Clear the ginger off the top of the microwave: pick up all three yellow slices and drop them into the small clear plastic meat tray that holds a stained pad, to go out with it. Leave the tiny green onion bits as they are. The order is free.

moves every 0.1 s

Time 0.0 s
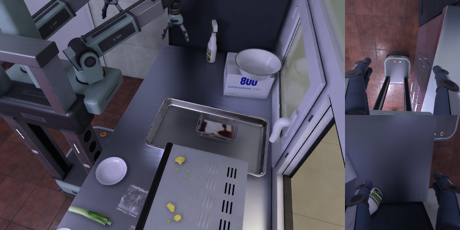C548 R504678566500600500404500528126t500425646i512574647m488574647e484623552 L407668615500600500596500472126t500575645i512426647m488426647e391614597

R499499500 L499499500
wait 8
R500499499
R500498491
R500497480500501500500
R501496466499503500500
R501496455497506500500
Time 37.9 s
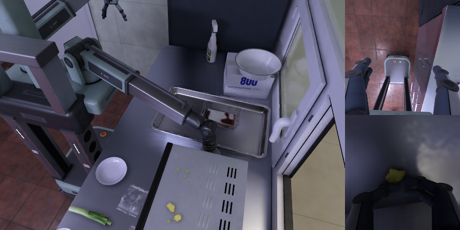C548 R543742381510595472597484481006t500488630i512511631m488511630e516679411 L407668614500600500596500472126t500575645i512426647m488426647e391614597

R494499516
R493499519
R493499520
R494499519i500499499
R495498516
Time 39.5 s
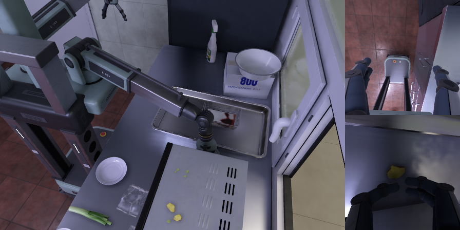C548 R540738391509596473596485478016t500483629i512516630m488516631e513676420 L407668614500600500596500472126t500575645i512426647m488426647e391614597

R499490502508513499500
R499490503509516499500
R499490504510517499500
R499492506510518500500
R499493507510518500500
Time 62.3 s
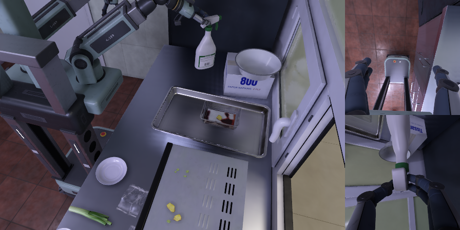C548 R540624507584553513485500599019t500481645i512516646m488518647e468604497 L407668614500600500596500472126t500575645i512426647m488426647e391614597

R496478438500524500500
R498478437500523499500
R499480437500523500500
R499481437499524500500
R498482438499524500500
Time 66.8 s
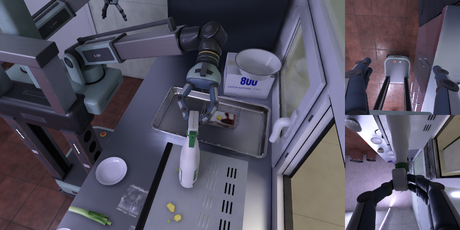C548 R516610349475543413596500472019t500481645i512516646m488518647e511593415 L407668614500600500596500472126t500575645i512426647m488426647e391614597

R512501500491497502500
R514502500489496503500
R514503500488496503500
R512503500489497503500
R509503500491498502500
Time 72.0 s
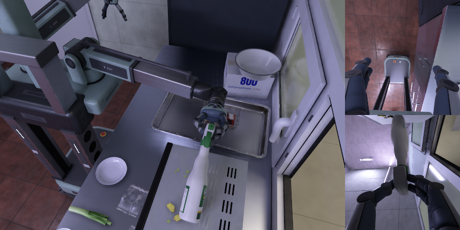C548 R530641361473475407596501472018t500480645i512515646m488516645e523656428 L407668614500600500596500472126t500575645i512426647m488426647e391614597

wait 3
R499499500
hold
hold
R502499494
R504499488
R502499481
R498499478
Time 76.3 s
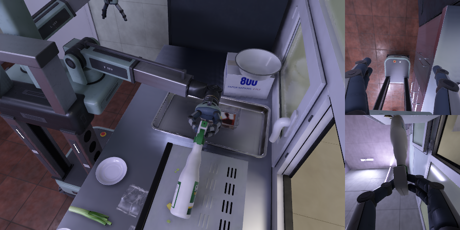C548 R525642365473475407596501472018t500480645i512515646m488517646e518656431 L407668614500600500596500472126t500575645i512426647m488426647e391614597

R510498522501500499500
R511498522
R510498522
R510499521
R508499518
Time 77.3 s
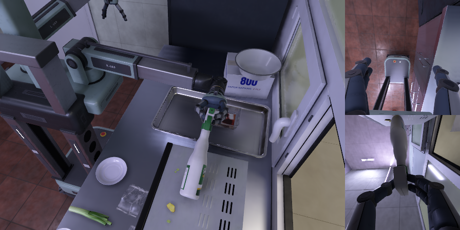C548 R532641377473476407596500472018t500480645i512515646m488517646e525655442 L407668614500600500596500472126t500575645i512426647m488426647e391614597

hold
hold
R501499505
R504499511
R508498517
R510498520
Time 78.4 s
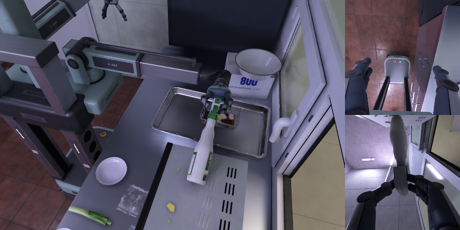C548 R538642388473476407596500472018t500480645i512515646m488517646e530655452 L407668614500600500596500472126t500575645i512426647m488426647e391614597

R511498522
R511498522
R510498522
R510498522
R509498521
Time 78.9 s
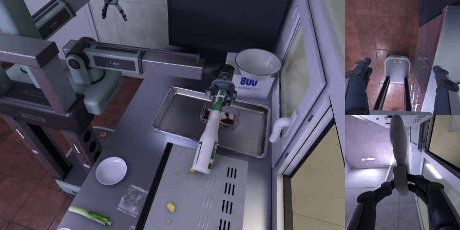C548 R543642397473476407596500472018t500481645i512515646m488517646e535655460 L407668614500600500596500472126t500575645i512426647m488426647e391614597

R508498518
R506498514
hold
R501499504i500480490
hold
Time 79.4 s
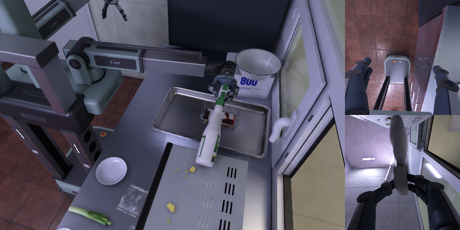C548 R546641403473476407596500472018t500481645i512515646m488517646e538655464 L407668614500600500596500472126t500575645i512426647m488426647e391614597

hold
hold
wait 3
R498498499
hold
hold
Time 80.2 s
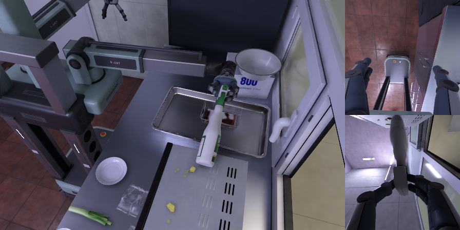C548 R546642403473476407596500472018t500481645i512515646m488517646e538655464 L407668614500600500596500472126t500575645i512426647m488426647e391614597

hold
hold
R497499495
R495499489
R491499482
R489499477
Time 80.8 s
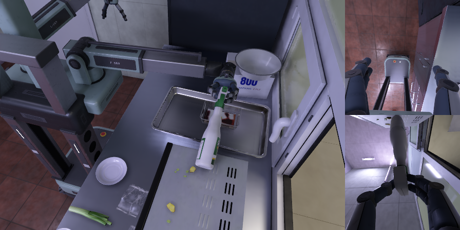C548 R545642400473476407596500472018t500481645i512515646m488517646e536655461 L407668614500600500596500472126t500575645i512426647m488426647e391614597

R486499470
R485498466
R483498464500500500500
R482498464
R479499464
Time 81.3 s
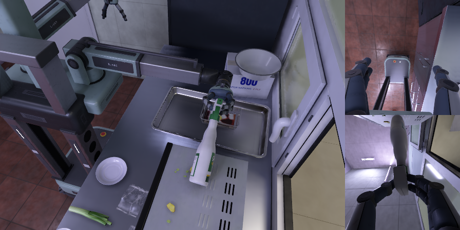C548 R538642385473475407596500472018t500481645i512515646m488517646e531656449 L407668614500600500596500472126t500575645i512426647m488426647e391614597

R478499464
R477499465
R476498466
R476498467
R478498470
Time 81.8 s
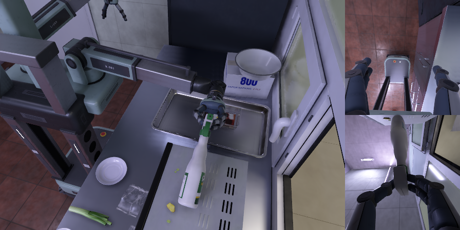C548 R529642369473475407596500472018t500480645i512515646m488517646e522656435 L407668614500600500596500472126t500575645i512426647m488426647e391614597

R481498474
R483499479
R487499484t500523489m500485495
R490499488
hold
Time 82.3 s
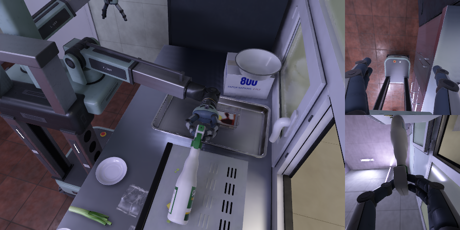C548 R522642360473475407596500472018t500481645i512515646m488517646e516656428 L407668614500600500596500472126t500575645i512426647m488426647e391614597

hold
R498498500
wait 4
R499498501
hold
hold
R499497502506500498500
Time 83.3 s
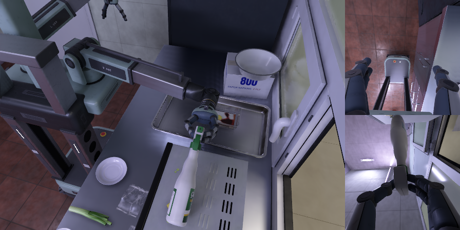C548 R522642359473475407596500472018t500481645i512515646m488517646e516656427 L407668614500600500596500472126t500575645i512426647m488426647e391614597

R500497502512500496500
R500496502517500495500
R499495502520500494500
R499495502522500493500
R499494501523500493500
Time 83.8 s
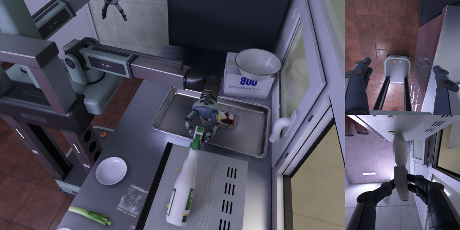C548 R522641359472503404596500472018t500481645i512515646m488517646e516643429 L407668614500600500596500472126t500575645i512426647m488426647e391614597

R499494501523500493500
R499495500522500494500
R499496500518500495500
R499496501514500496500
R499497501509500497500
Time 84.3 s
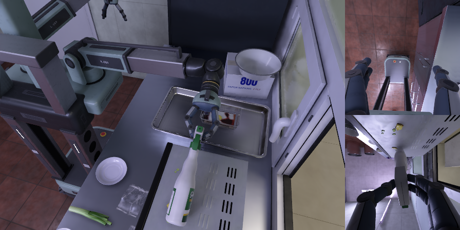C548 R522641359473531409596501472018t500481645i512515646m488517646e516627426 L407668614500600500596500472126t500575645i512426647m488426647e391614597

hold
Ri500479489m500486496
hold
hold
R494498500
R488498499
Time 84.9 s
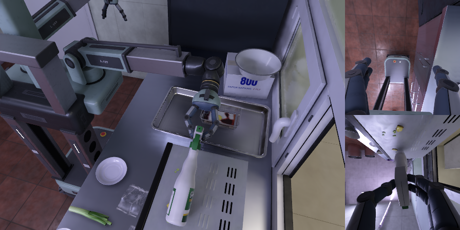C548 R521641359474533409596500472018t500481645i512515646m488517646e515625426 L407668614500600500596500472126t500575645i512426647m488426647e391614597

R481499501
R478499504
R477499506
R477498507
R480498506
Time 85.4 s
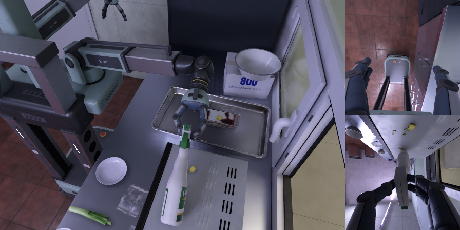C548 R512641360474533409596500473018t500481645i512515646m488516646e507625427 L407668614500600500596500472126t500575645i512426647m488426647e391614597

R485498505
R492498504
R498498503
R505498503
R509498502
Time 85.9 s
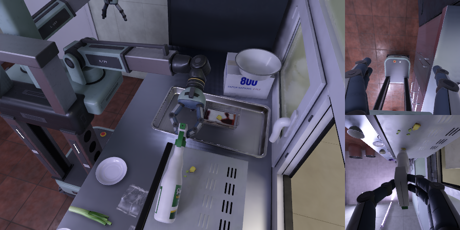C548 R510640361474533409596500473018t500481645i512515646m488517646e504625429 L407668614500600500596500472126t500575645i512426647m488426647e391614597

R508499502
hold
hold
R500498501
hold
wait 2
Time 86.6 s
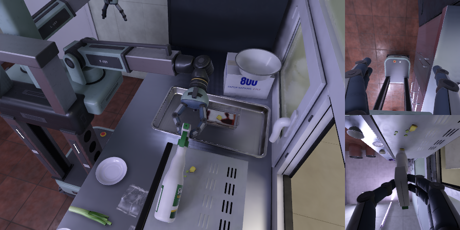C548 R512641361474533409596500472018t500481645i512515646m488517646e506625428 L407668614500600500596500472126t500575645i512426647m488426647e391614597

R498498506
R498498510
R503498513
R509498514
R513498514
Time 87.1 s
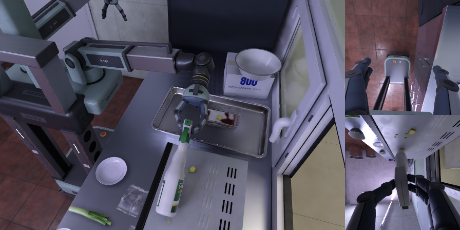C548 R514641366474533409596500472018t500481645i512515646m488517646e507625431 L407668614500600500596500472126t500575645i512426647m488426647e391614597

R515498514
R515498514
R514499514501500499500
R512499512
R509498510
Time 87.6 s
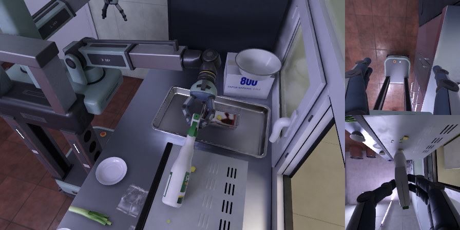C548 R521641371474533409596500472018t500481645i512515646m488517646e513625436 L407668614500600500596500472126t500575645i512426647m488426647e391614597

R505498506
hold
hold
hold
R504498505
R508498509
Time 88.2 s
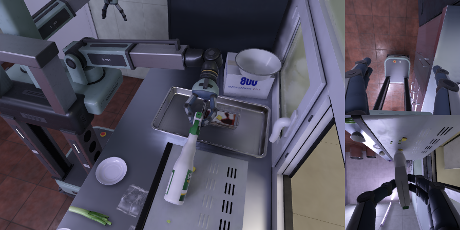C548 R522640372474533410596500472018t500481645i512516646m488518646e515625437 L407668614500600500596500472126t500575645i512426647m488426647e391614597

R512498512
R514499513
R515499514
R515499514
R512498512t500522491i500478489m500484495
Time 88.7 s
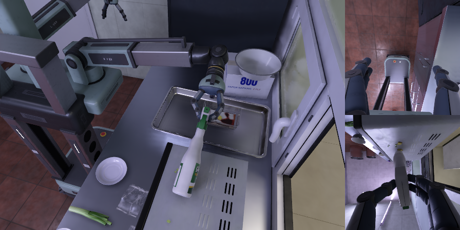C548 R529641378474533410596500472018t500482644i512516646m488518647e521625441 L407668614500600500596500472126t500575645i512426647m488426647e391614597

R510498510
hold
hold
hold
hold
R504499505
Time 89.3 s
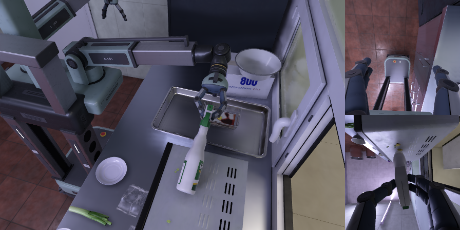C548 R531640380474533410596500472018t500481645i512516646m488517647e523625443 L407668614500600500596500472126t500575645i512426647m488426647e391614597

R509499508
R513498512
R515498513
R516498514
R516498513
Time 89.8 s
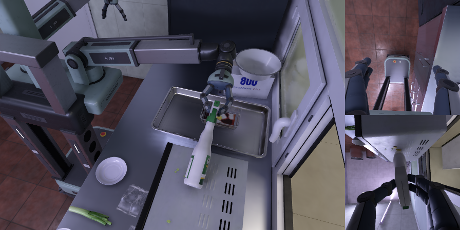C548 R537641384474533410596500472018t500481645i512516646m488517647e529624446 L407668614500600500596500472126t500575645i512426647m488426647e391614597

R515498514
R514498516
R511498518
R509498519
R506498517
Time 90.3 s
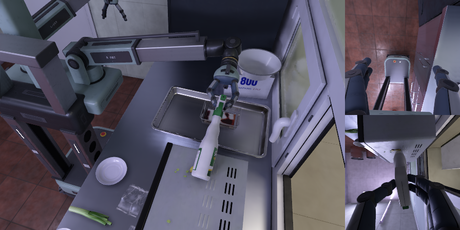C548 R543641391474533410596500472018t500481645i512516646m488517647e535624452 L407668614500600500596500472126t500575645i512426647m488426647e391614597

R504498514
R502498509
hold
hold
hold
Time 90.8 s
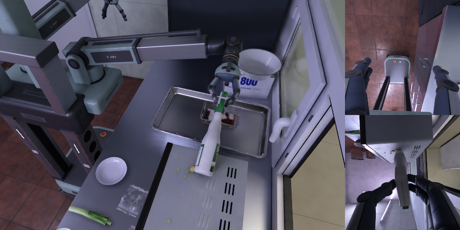C548 R544640394474533409596500472018t500481645i512516646m488517647e536624455 L407668614500600500596500472126t500575645i512426647m488426647e391614597

R498499500
R498499500501500500500
hold
R496499500
R491498500
R489498503
R491498508
R497499513
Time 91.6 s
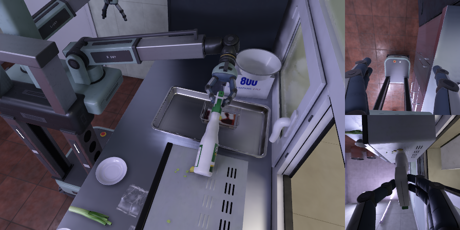C548 R541641395474534410596500472018t500481645i512515646m488517646e533624456 L407668614500600500596500472126t500575645i512426647m488426647e391614597

R503499516
R507498518
R507498519
R507498519
R506498519
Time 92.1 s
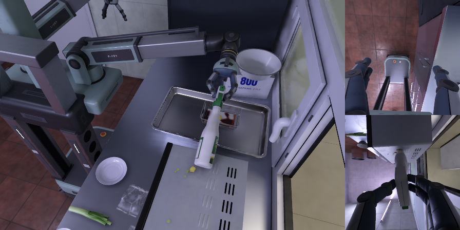C548 R544641402474534410596500472018t500481645i512515646m488517646e535624462 L407668614500600500596500472126t500575645i512426647m488426647e391614597

R505498517
R504499515
R503499511
hold
hold
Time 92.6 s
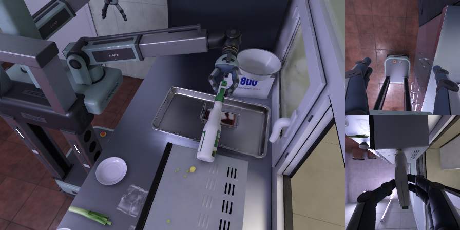C548 R546641408474534410596500472018t500481645i512515646m488517646e537624467 L407668614500600500596500472126t500575645i512426647m488426647e391614597

hold
hold
hold
hold
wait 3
R497499494
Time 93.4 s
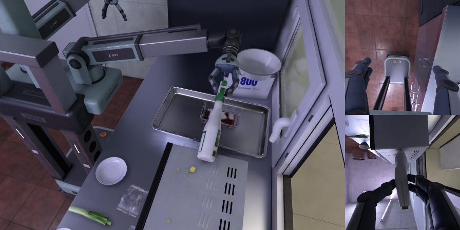C548 R546641408474534410596500472018t500481645i512515646m488517646e537624467 L407668614500600500596500472126t500575645i512426647m488426647e391614597

R495499489
R494499482
R493498479500500500500
R492498475
R491498473
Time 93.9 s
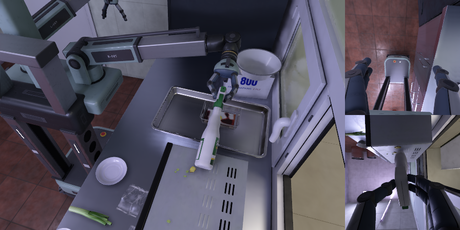C548 R544641400474533409596500472018t500481645i512515646m488517646e536624460 L407668614500600500596500472126t500575645i512426647m488426647e391614597

R491499472
R490499474
R484499482
R478498492
R475498500
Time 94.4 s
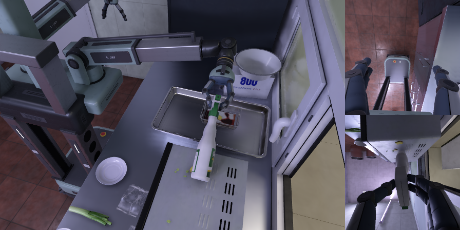C548 R537641390474533409596500472018t500481645i512515646m488517646e530625452 L407668614500600500596500472126t500575645i512426647m488426647e391614597

R477498504
R481498505
R486498505
R491498503
hold
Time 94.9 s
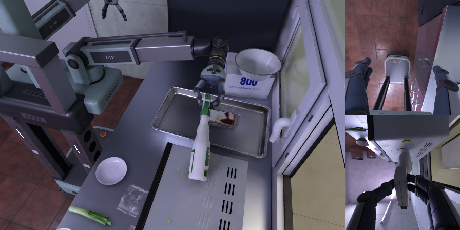C548 R531641392474533409596500473018t500480646i512514645m488516646e523625454 L407668614500600500596500472126t500575645i512426647m488426647e391614597

hold
Rt500524488i500480490m500487496
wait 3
R499499502
hold
R499498502
